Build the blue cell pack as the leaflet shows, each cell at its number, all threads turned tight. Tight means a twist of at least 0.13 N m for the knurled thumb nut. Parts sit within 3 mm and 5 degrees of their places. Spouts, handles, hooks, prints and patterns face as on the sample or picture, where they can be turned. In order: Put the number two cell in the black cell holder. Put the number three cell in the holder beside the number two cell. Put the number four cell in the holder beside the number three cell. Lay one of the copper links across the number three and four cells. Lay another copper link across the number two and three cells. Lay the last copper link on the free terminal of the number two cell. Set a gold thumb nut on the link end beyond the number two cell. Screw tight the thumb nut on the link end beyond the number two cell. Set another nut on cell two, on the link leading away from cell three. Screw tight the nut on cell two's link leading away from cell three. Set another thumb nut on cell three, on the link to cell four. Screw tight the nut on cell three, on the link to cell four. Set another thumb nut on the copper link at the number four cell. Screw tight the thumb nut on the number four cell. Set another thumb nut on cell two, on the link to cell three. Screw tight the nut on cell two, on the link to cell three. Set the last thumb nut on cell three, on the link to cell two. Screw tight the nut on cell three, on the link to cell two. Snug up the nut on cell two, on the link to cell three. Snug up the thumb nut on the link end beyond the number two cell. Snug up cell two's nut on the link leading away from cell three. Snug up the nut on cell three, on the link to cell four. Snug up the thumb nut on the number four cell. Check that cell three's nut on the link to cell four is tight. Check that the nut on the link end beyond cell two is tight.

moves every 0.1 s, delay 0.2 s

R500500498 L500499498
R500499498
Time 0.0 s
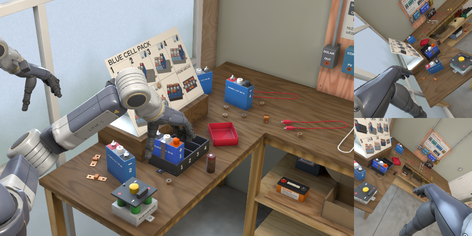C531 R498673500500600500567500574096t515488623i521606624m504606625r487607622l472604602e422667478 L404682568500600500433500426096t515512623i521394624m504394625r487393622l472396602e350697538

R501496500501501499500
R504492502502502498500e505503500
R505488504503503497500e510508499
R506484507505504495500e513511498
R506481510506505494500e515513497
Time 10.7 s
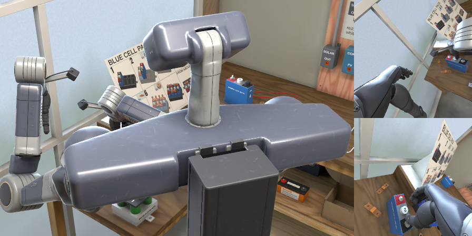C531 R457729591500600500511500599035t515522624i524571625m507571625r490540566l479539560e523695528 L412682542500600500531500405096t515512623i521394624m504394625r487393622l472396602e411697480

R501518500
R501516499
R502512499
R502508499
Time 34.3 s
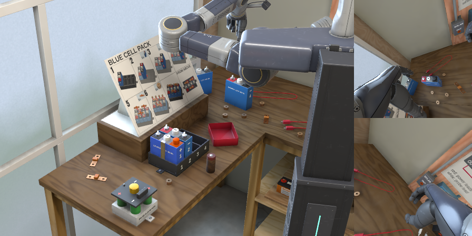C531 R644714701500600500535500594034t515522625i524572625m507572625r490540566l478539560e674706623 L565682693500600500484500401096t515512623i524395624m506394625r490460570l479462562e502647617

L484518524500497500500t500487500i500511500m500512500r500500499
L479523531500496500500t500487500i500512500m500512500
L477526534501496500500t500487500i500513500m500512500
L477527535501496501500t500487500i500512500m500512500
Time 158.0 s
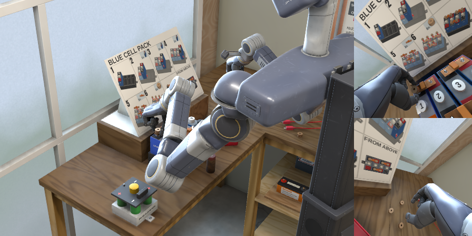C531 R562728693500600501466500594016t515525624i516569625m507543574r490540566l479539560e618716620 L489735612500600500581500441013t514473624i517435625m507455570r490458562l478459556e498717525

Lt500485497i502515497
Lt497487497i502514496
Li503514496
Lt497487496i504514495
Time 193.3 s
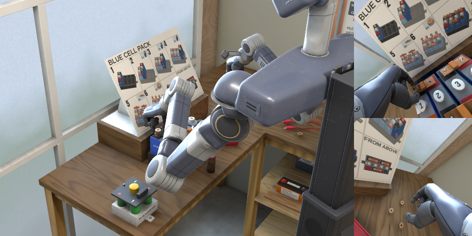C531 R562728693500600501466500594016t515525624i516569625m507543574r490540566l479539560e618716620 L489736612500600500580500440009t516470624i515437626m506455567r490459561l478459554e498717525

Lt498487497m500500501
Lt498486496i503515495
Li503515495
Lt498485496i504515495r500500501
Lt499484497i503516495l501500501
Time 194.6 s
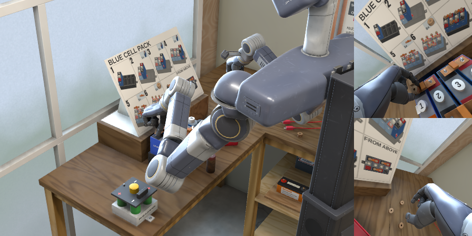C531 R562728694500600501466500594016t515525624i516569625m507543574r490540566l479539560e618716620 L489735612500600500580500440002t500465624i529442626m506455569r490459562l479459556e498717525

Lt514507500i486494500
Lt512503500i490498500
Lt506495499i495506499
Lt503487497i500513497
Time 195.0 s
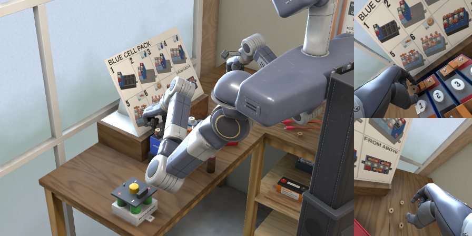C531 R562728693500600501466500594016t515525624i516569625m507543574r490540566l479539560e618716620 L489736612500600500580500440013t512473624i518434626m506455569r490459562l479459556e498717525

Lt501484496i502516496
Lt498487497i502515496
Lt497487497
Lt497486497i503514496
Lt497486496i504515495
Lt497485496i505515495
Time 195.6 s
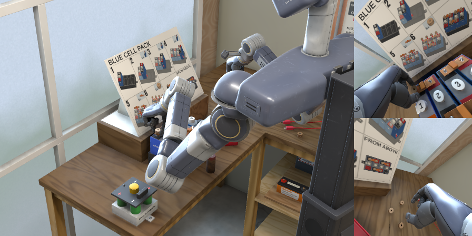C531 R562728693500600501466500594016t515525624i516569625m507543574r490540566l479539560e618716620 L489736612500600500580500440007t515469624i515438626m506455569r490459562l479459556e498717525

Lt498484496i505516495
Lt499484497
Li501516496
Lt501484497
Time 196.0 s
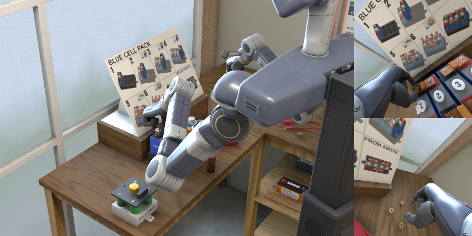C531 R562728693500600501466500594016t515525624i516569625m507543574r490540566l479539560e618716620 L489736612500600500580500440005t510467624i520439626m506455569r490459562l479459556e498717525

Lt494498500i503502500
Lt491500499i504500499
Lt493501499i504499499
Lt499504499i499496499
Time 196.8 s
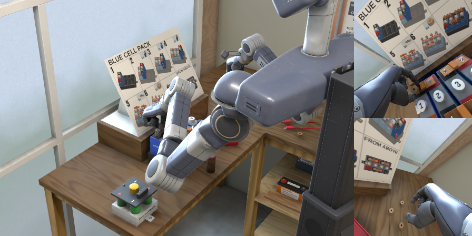C531 R562728693500600501466500594016t515525624i516569625m507543574r490540566l479539560e618716620 L489736612500600500580500440007t502468624i527438625m506455569r490459562l479459556e498717525

Lt504491498i498510498
Lt501485497i501516497
Lt498486497i502515497
hold
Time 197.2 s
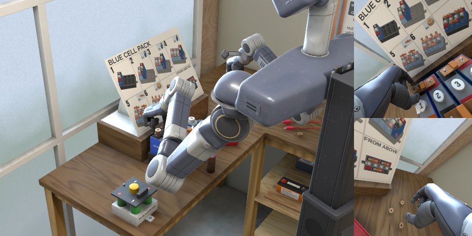C531 R562728693500600501466500594016t515525624i516569625m507543574r490540566l479539560e618716620 L489736612500600500580500440010t516470624i516436625m506455569r490459562l479459556e498717525

Lt497487497i503514496
Lt497486496i504515495
Lt497485496
Lt497484496i504516495
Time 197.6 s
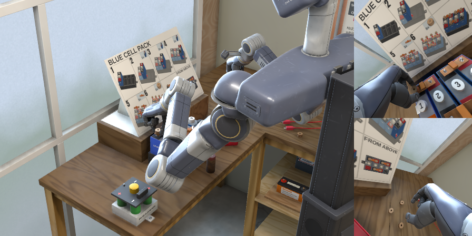C531 R562728694500600501466500594016t515525624i516569625m507543574r490540566l479539560e618716620 L489735612500600500580500440007t514469624i516438626m506455569r490459562l479459556e498717525

Lt497483497i503516496
hold
Lt498483497i500516496
Lt493496499i503503499
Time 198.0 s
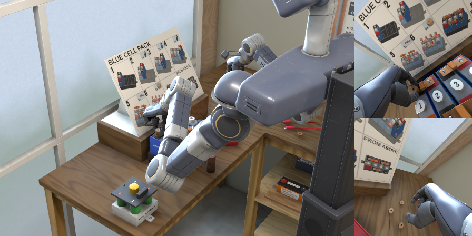C531 R562728694500600500466500594016t515525624i516569625m507543574r490540566l479539560e618716620 L489735612500600500580500440005t511467625i523440626m506455569r490459562l479459556e498717525

Lt492499499i505501499
Lt492500499i505499499
Lt497503499i501497499
Lt505506500i495494500
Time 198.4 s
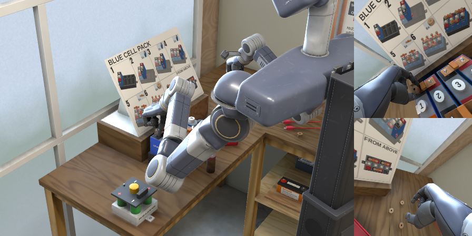C531 R562728693500600501466500594016t515525624i516569625m507543574r490540566l479539560e618716620 L489735612500600500580500441002t502465624i528442626m506455569r490459562l479459556e498717525

Lt512508500i489493500
Lt515506500i487494500
Lt511501500i491499500
Lt505493499i496507499
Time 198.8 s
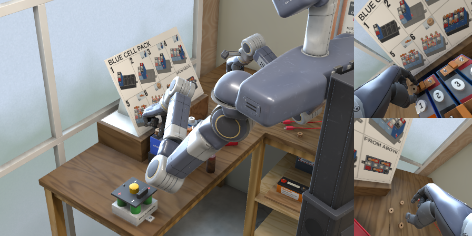C531 R562728693500600501466500594016t515525624i516569625m507543574r490540566l479539560e618716620 L489736612500600500580500440011t508471624i522435626m506455569r490459562l479459556e498717525

Lt502487497i501514497
Lt501485496i502516496
Lt498487496
Lt497487496i502514496
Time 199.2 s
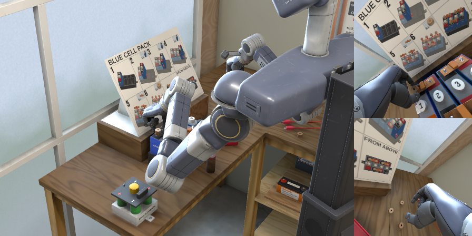C531 R562728693500600501466500594016t515525624i516569625m507543574r490540566l479539560e618716620 L489736612500600500580500440007t516469624i516438626m506455569r490459562l479459556e498717525

Lt497486497i503514496
Lt497485496i504515495
Lt496484496i504515495
Lt496484496i503516495
Lt497483497i502516496
hold
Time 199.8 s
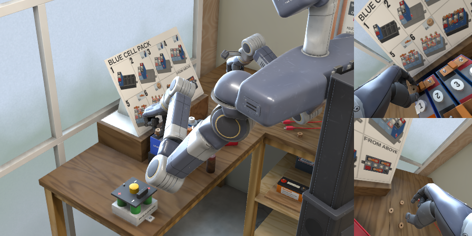C531 R562728694500600501466500594016t515525624i516569625m507543574r490540566l479539560e618716620 L489736612500600500580500440006t513468624i520439626m506455569r490459562l479459556e498717525

Lt499483497i499515496
Lt493498499i503502499
Lt491500499i505500499
Lt493501499i504498499
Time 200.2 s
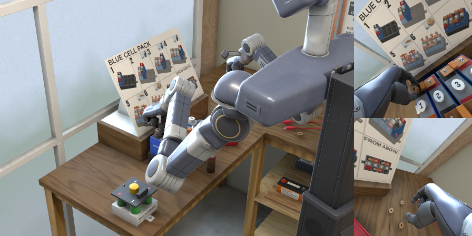C531 R562728693500600501466500594016t515525624i516569625m507543574r490540566l479539560e618716620 L489735612500600500580500441002t508466625i525442627m506455569r490459562l479459556e498717525

Lt501505500i498495500
Lt509507500i491493500
Lt514507500i486493500
Lt513504500i489497500
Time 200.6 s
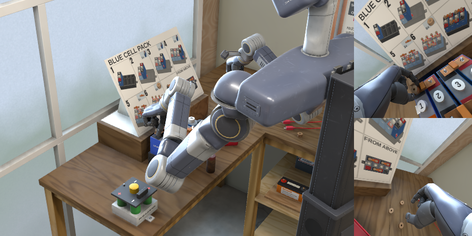C531 R562728694500600500466500594016t515525624i516569625m507543574r490540566l479539560e618716620 L489736612500600500580500440004t500467624i529440626m506455569r490459562l479459556e498717525

Lt508497499i494504499
Lt504489498i500512498
Lt501484496i502516496
Lt497487497i502515497
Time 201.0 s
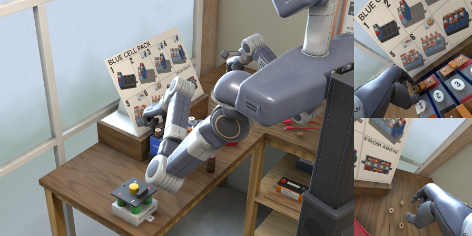C531 R562728693500600501466500594016t515525624i516569625m507543574r490540566l479539560e618716620 L489736612500600500580500440012t515472624i515435626m506455569r490459562l479459556e498717525

Lt497487496i502514496
Li503514496
Lt497486496i504515495
Lt497485496i505515495
Lt496484496
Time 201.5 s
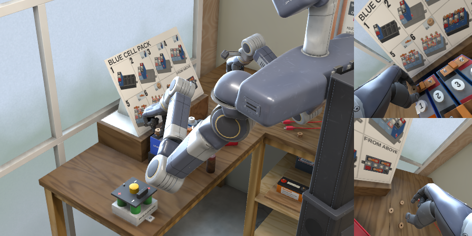C531 R562728694500600501466500594016t515525624i516569625m507543574r490540566l479539560e618716620 L489736612500600500580500440007t514469624i515438626m506455569r490459562l479459556e498717525

Lt497483497i503516495
Lt497483497
Lt498483497i500515496
Lt491496499i503503500
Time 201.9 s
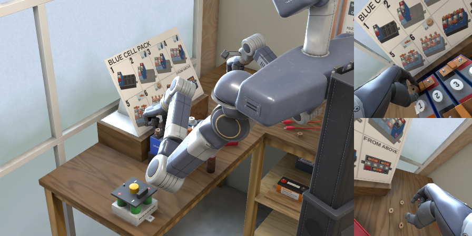C531 R562728694500600500466500594016t515525624i516569625m507543574r490540566l479539560e618716620 L489735613500600500580500440005t512467625i523441626m506455569r490459562l479459556e498717525

Lt492499499i505500500
Lt492500499i505499499
Lt499503499i501497499
Lt506507500i494494500
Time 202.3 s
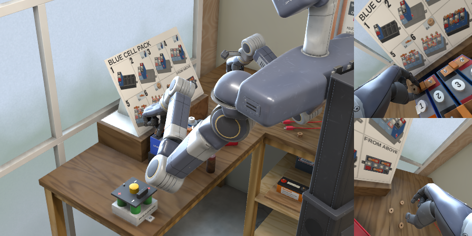C531 R562728693500600501466500594016t515525624i516569625m507543574r490540566l479539560e618716620 L489735612500600500580500441002t502465625i528442626m506455569r490459562l479459556e498717525

Lt513508500i488493500
Lt514506500i487495500
Lt510500499i492500499
Lt505492498i497508498
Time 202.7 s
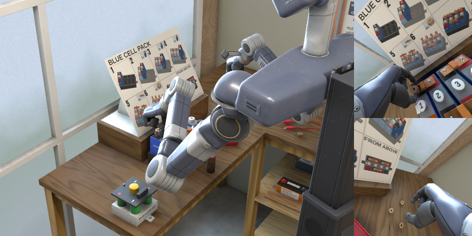C531 R562728693500600501466500594016t515525624i516569625m507543574r490540566l479539560e618716620 L489736612500600500580500440011t509472625i521435626m506455569r490459562l479459556e498717525

Lt502486497i501515497
Lt498486497i502515497
Lt497487497i502514497
Li503514496
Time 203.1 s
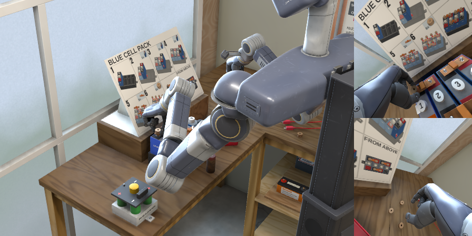C531 R562728693500600501466500594016t515525624i516569625m507543574r490540566l479539560e618716620 L489736612500600500580500440007t516469624i516438625m506455569r490459562l479459556e498717525

Lt497486496
Lt497485496i504515495
Lt496484496i504516495
Lt496483497i504516495
Li502516495
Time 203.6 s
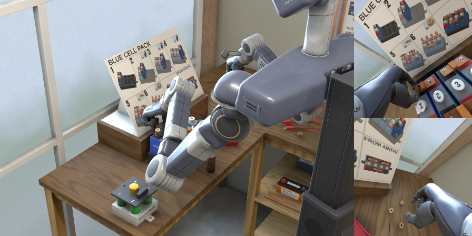C531 R562728694500600501466500594016t515525624i516569625m507543574r490540566l479539560e618716620 L489735612500600500580500440007t514469624i518438626m506455569r490459562l479459556e498717525

Lt498483497
Lt491496499i503503500
Lt490498499i504501500
Lt490499499i505499500
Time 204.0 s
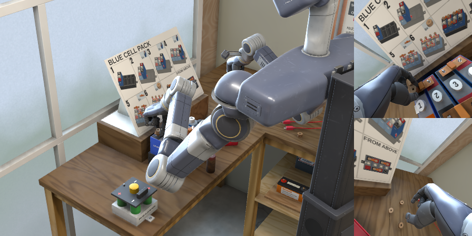C531 R562728694500600500466500594016t515525624i516569625m507543574r490540566l479539560e618716620 L490735613500600500580500440003t511467625i525442626m506455569r490459562l479459556e498717526

Lt496502499i502497500
Lt503506499i497493500
Lt510508499i490491500
Lt514507500i486493500
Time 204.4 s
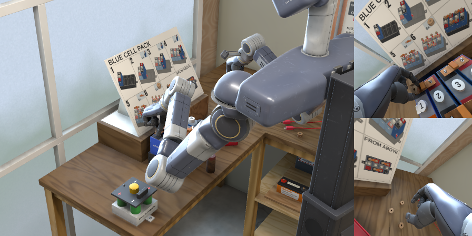C531 R562728693500600501466500594016t515525624i516569625m507543574r490540566l479539560e618716620 L489735612500600500580500440002t500466625i529443625m506455569r490459562l479459556e498717525

Lt512502500i490498500
Lt507495499i495505499
Lt503487498i500513498
Lt501484497i502516497
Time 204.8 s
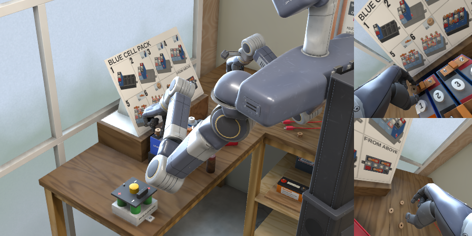C531 R562728694500600501466500594016t515525624i516569625m507543574r490540566l479539560e618716620 L489736612500600500580500440013t513473624i516434626m506455569r490459562l479459556e498717525

Lt498487497i502515496
Li503514496
Lt497487496i503514495
Lt497486496i504515495
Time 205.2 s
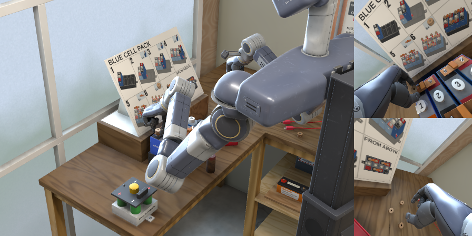C531 R562728693500600501466500594016t515525624i516569625m507543574r490540566l479539560e618716620 L489735612500600500580500440007t515469624i515438626m506455569r490459562l479459556e498717525

Lt496485496i504515495
Lt496484496i504515495
Lt498483497i503516495
Li502516496
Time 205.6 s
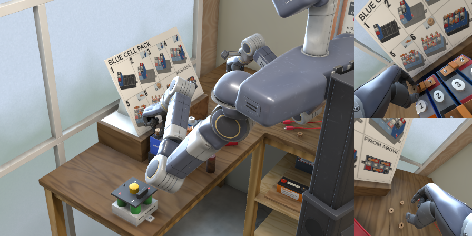C531 R562728693500600501466500594016t515525624i516569625m507543574r490540566l479539560e618716620 L489736612500600500580500441007t512468624i518438626m506455569r490459562l479459556e498717525

Lt502485498i500516496
Lt495498500i504503500
Lt493501499i505500499
Li504499499
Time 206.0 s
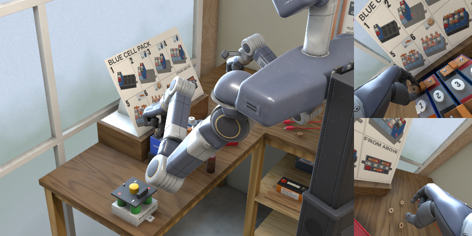C531 R562728693500600501466500594016t515525624i516569625m507543574r490540566l479539560e618716620 L489735612500600500580500441002t507465625i525442627m506455569r490459562l479459556e498717525

Lt499505499i499496499
Lt507507500i492493500
Lt513508500i487492500
Lt514505500i488495500
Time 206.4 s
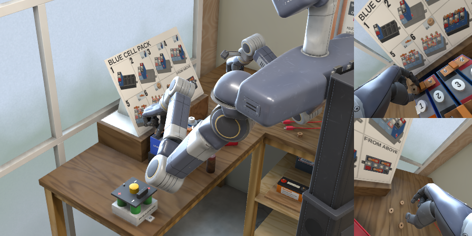C531 R562728694500600501466500594016t515525624i516569625m507543574r490540566l479539560e618716620 L489736612500600500580500440003t500466624i529441626m506455569r490459562l479459556e498717525

Lt509499499i493502499
Lt504490498i498510498
Lt501485497i501516497
Lt498486497i502515497
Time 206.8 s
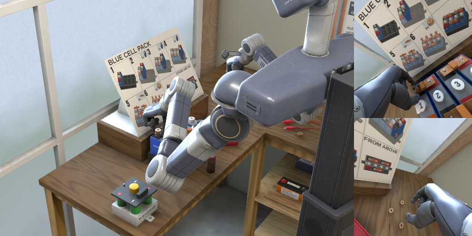C531 R562728693500600501466500594016t515525624i516569625m507543574r490540566l479539560e618716620 L489736612500600500580500440013t515473624i516434626m506455569r490459562l479459556e498717525

hold
Lt497487497i503514496
Lt497486496i504514495
Lt497485496i505515495
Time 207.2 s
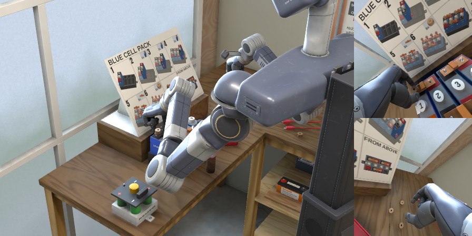C531 R562728693500600501466500594016t515525624i516569625m507543574r490540566l479539560e618716620 L489735612500600500580500440007t515469624i515438626m506455569r490459562l479459556e498717525

Lt496484496
Lt496483497i503516495
hold
Lt498483497i501515496
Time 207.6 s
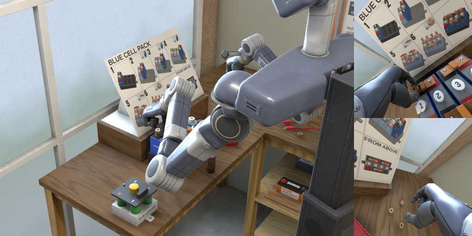C531 R562728693500600501466500594016t515525624i516569625m507543574r490540566l479539560e618716620 L489735612500600500580500440006t513468624i521439626m506455569r490459562l479459556e498717525

Lt500487498i500512497
Lt495492498i501507498
Lt490498498i503501499
Lt488499498i504498499
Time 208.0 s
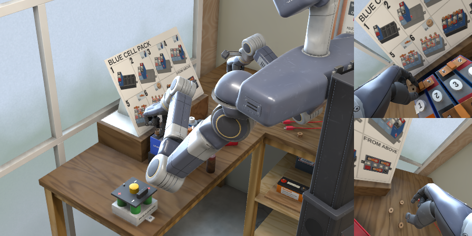C531 R562728694500600500466500594016t515525624i516569625m507543574r490540566l479539560e618716620 L490735613500600500580500440003t511467626i526442626m506455569r490459562l479459556e498717526

Lt494502499i501496500
Lt503506500i495492501
Lt511508500i490492501
Lt513506500i488494500
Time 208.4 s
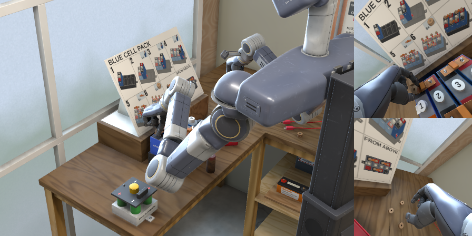C531 R562728694500600500466500594016t515525624i516569625m507543574r490540566l479539560e618716620 L489736612500600500580500441002t501466624i529442625m506455569r490459562l479459556e498717525

Lt499499500i500501500
Lt503500500i496499499m500501504r500500502l500501501
Lt504501500m500501505r500502503l500502503
Li494498499r500501503
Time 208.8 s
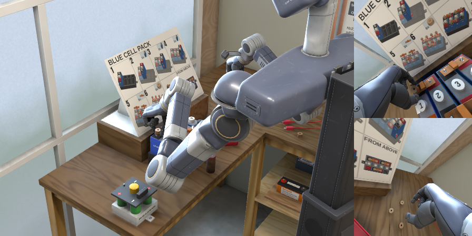C531 R562728693500600501466500594016t515525624i516569625m507543574r490540566l479539560e618716620 L489736612500600500580500440013t512473625i519434626m506455569r490459562l479459556e498717525

hold
R500501499500501500500 L500498499r500500501l500500501
R497507499500502500500 L500496499l500500501
R495515500500505500500 L501492499
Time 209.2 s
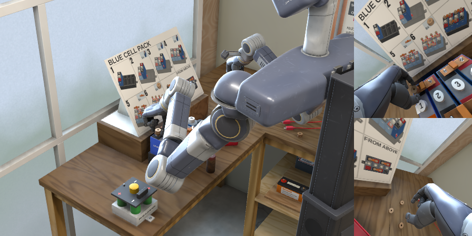C531 R562728693500600501466500594016t515525624i516569625m507543574r490540566l479539560e618716620 L489736612500600500580500440014t515473625i516433625m506456574r490460565l479461559e498717525

R493526501500508500500 L501487499
R491535501500511500500 L499482498
R492540500500512500500 L495475496
R495538500500512500500 L489469492e486486505
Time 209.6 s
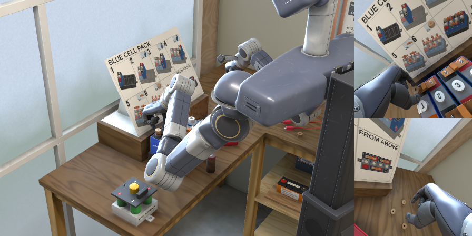C531 R560735694500600500473500596016t515525624i516569625m507543574r490540566l479539560e617717618 L489732612500600500580500440014t515474625i515433625m506456574r490460566l478461559e497716527

R498532500500510500500 L480465485e482484499
R499525499500507500500 L471463478
R500517498500505500500 L466464475500501500500
R500509499501503500500 L464467474
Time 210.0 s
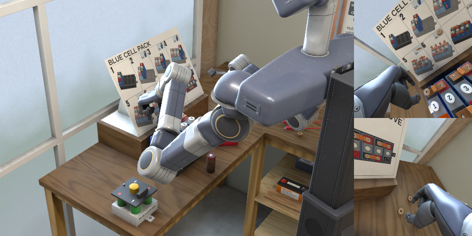C531 R557751695500600499490501599016t515525624i516569625m507543574r490540566l479539560e614719614 L484720609500600500580500440014t515474625i515433625m506456574r490460566l478461559e492711528

L463470473
L463471473500501501500
R501499499 L463471474e484482485
L465473475
